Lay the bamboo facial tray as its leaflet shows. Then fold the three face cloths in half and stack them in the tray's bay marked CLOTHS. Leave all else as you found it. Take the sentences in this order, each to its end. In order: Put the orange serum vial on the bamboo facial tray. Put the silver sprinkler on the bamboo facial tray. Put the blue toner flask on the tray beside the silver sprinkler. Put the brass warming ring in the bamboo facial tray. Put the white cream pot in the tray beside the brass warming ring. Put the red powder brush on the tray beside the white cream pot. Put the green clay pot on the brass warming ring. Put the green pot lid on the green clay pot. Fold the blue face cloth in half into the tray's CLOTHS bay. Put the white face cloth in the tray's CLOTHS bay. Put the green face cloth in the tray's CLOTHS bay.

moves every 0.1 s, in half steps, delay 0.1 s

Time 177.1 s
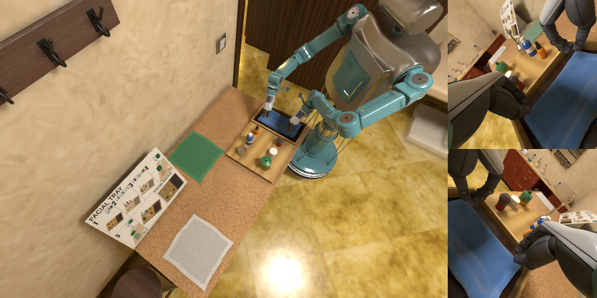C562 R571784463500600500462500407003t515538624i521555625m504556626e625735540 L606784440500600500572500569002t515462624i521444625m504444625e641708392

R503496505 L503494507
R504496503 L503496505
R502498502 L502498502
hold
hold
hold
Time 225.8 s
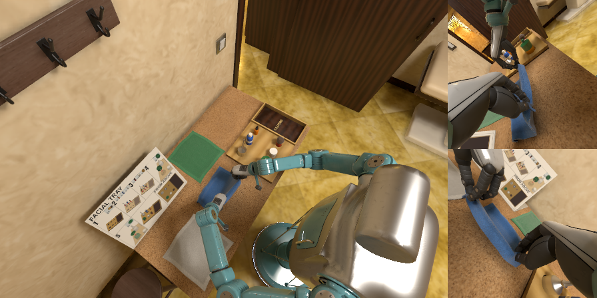C562 R526779355500600500406500535000t513541623i522554625m507558626e618744367 L502778318500600500463500407000t515454622i521444626m502447624e513726230

R531538478500498500500 L535538477500498500500
R531538478 L535538477
R533536478500498500500 L535538477500498500500
R533536478 L535538477500498500500
R533536478500498498500 L535538477500498500500
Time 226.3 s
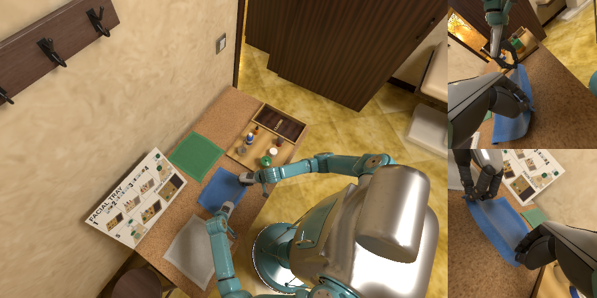C562 R535789349500600500406500533000t513541623i522554625m507558626e627748364 L512788312500600500465500406000t515454622i521444626m502447624e518731222

R533532478500496500500 L536536475500498500500
R533530476 L536532475
R533524478500496500500 L538524475500496500500
R531514480 L535516477e510502471
R526510483500498500500 L531512480500496500500
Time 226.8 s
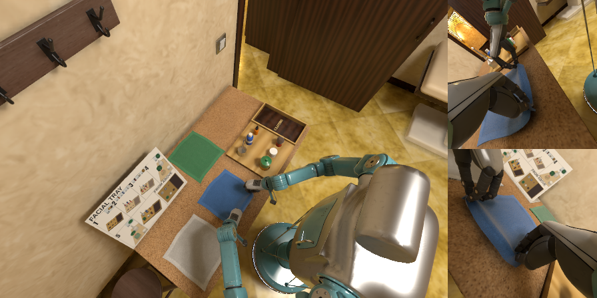C562 R543796344500600500405500531000t513541623i522554625m507558626e634750362 L521796305500600500467500406000t515454622i521444626m502447624e521734215

R522510484498498500500 L524510482
R517508489 L519506488
R512504492500498498500 L512504492500498500500
L507502495
R500500498500498500500
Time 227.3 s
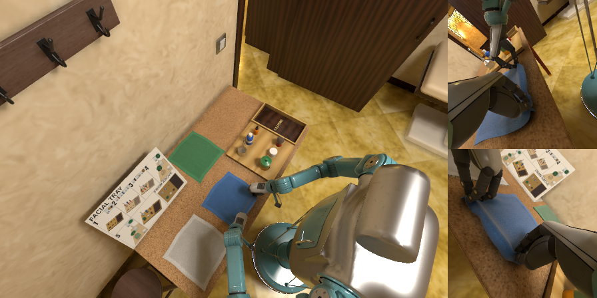C562 R547798340500600500404500529000t513541623i522554625m507558626e639751361 L526798302500600500469500405000t514454622i521444626m502447624e523735210

hold
hold
hold
hold
hold
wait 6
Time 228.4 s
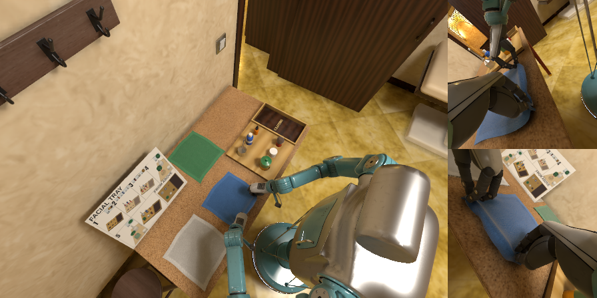C562 R547797340500600500404500529000t513541623i522554625m507558626e639751361 L526797302500600500469500405000t514453622i521444626m502447624e523735210

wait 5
Rt506529485i498481490m498487493 Lt505476486i498522489m503509495
Rt504511495i499495496m497497496 Lt503495497i499507496m502499499
Rt502490501i499510500m498508499 Lt501516502i499491499m501488501
Rt502483502i500514501m498511499 Lt501522503i499486500m501485501
Rt503480502i500515501m499512500 Lt502526503i499486500m502486501
Rt501487501i500509500m499506500 Lt501515502i500491501m501493501
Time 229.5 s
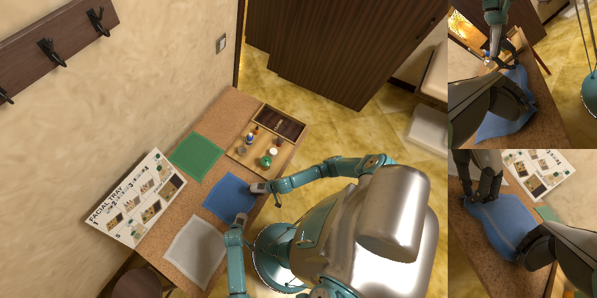C562 R547797340500600500404500529019t515531624i521565625m504566625e639751361 L526797302500600500469500405018t515468624i521435625m503435625e523735210

Rt500496500i500503500 Lt500505500i500498500
Ri500499500 Lt500499500m500501500
hold
Rt500501500
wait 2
R500498500 L500494500t499501500i500499500m500499500
R500496500t500499500i500501500 L500486500t499503500i500497500m500497500
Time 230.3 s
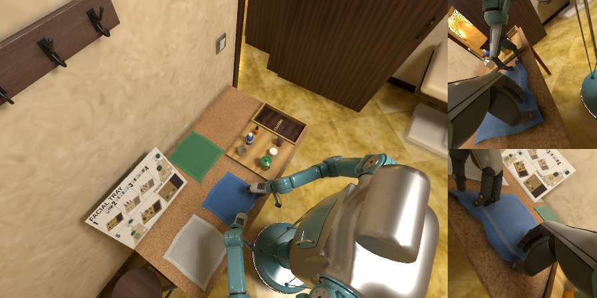C562 R547797340500600500404500529030t515524624i521569625m504570625e639751361 L526797302500600500469500405030t516476624i521430625m504431626e523735210

R500494500 L498478500
R500492500i500502500m500501500 L498472500
R500488502t500499500 L498470502500498500500t500503500i500497500m500497500
R500486502t500498500i500502500m500502500 L497472504500494500500i500498500
R500484502 L493480507500484500500
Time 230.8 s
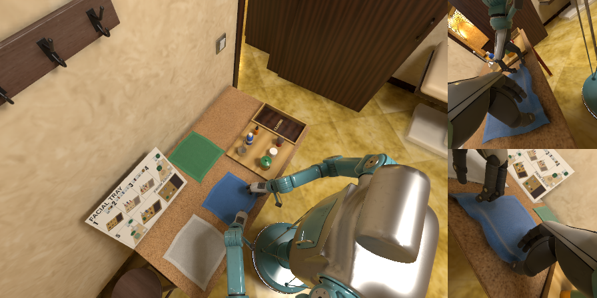C562 R547795341500600500404500529033t515523624i521571625m504571625e638751362 L526790302500600500471500404039t515480624i521426625m504426626e522733209

R500482502t500497500i500502500m500503500 L488488510500476500500
R498482502 L486494509500474500500
R495484503i500502500 L484496509500474500500
R495486505 L483498511500474500500
R493488507500502500500 L485498511500474500500
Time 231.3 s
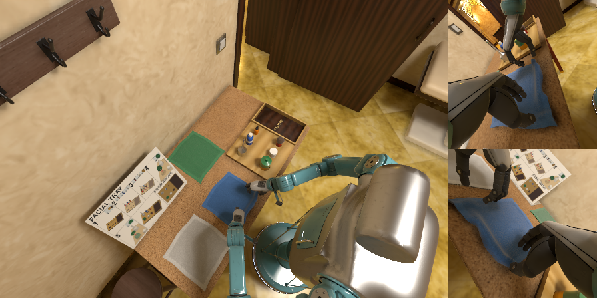C562 R546790341500600500404500529039t515520624i521574625m504574625e637750363 L522788305500600500494500400040t515481624i521426625m504426626e523735210

R492490509 L485498511500474500500
R490492508500504500500 L483498511500474500500
R490494510 L484498509500474500500
R487494512500504500500 L484498509500472500500
R487494512500504500500e486494507 L485498511500472500500
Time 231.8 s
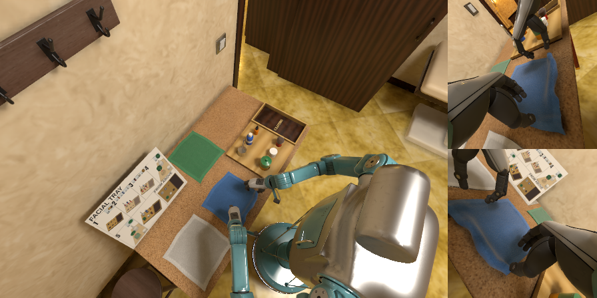C562 R544788344500600500405500532039t515520624i521574625m504574625e635750363 L518787307501600500519500402040t515481624i521426625m504426626e526738212

R487496512500504500500 L485498511500474502500
R487496514 L484498509500474502500
R485496513500504500500 L485498511500474500500
R485496515 L483498511500474500500
R487496516502504500500 L483498511500474500500
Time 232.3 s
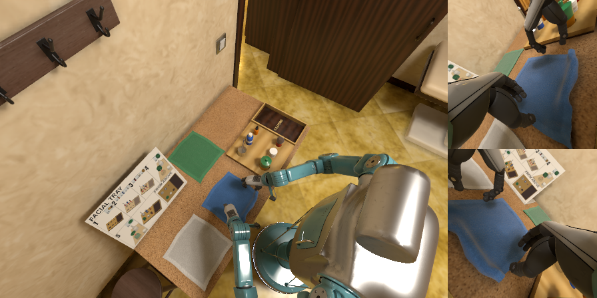C562 R540787347500600500406500535039t515520624i521574625m504574625e631748364 L513787310501600500542500409040t515481624i521426625m504426626e530742216

R487496514500504500500 L483498511500474502500
R487496512500504500500 L486498509500474502500
R487498512 L488498510500476500500
R488498510500502500500 L488498508500480500500
R490498508500502500500 L489498506500484500500
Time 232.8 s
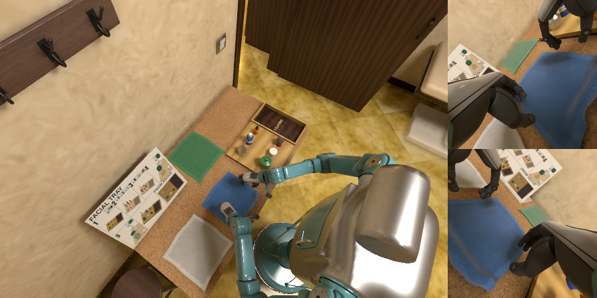C562 R537786351500600500407500537039t515520624i521574625m504574625e628748365 L510786313500600500562500421040t515481624i521426625m504426626e533745221

R492498509500502500500 L491498506500486500500
R494498507 L495498505500490500500
L495500503500492502500
R498500502 L498500502
hold
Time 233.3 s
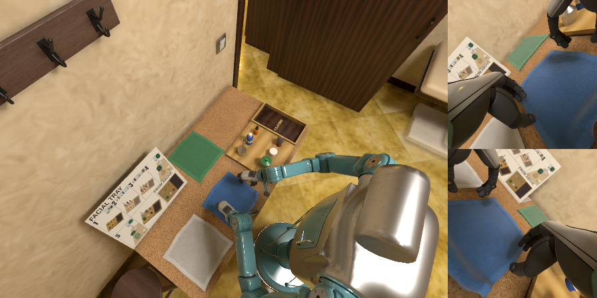C562 R535786352500600500408500538039t515520624i521574625m504574625e627747365 L508786314500600500569500427040t515481624i521426625m504426626e534746224

hold
R500500500500502500500
hold
hold
R500502500 L498504500
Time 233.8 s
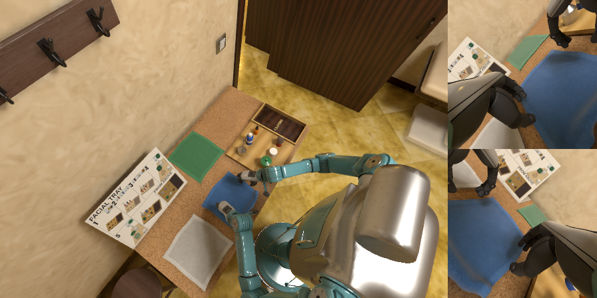C562 R535786352500600500408500539039t515520624i521574625m504574625e627748364 L508786314500600500569500427040t515481624i521426625m504426626e534746224

R498506502 L496508501
R496512501 L494512501500502500500
R496516501500502500500 L493514503
R496520501500504500500 L489518502500504500500
R493524503 L489522502
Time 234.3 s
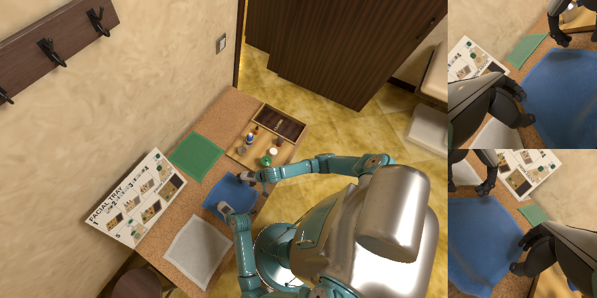C562 R534789353500600500408500540039t515520624i521574625m504574625e627748363 L506789314500600500567500426040t515481624i521426625m504426626e534746224

R493528503502504502500 L487526502500504500500
R493530503502504502500 L487530503502504500500
R496530501500502500500 L489530502
R498526502 L496528499500502500500
R498522502 L498522500
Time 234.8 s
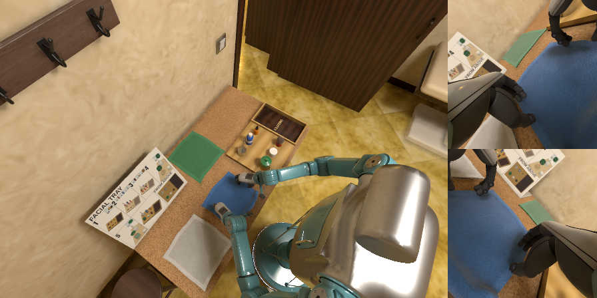C562 R533796353500600500409500542039t515520624i521574625m504574625e626749361 L503796315500600500565500424040t515481624i521426625m504426626e534746225

R498518500 L500518500e498500502
R500514500 L500514500
R500510500 L498510500
L500506500
hold
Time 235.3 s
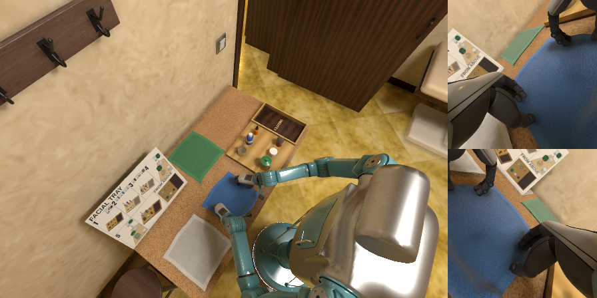C562 R532800353500600500409500542039t515520624i521574625m504574625e626750360 L503800315500600500565500424040t515481624i521426625m504426626e534747225

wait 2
R500504500 L500502500
R500506500 L500506500
R500506500 L500508500
R500508500 L500508500
R500508500
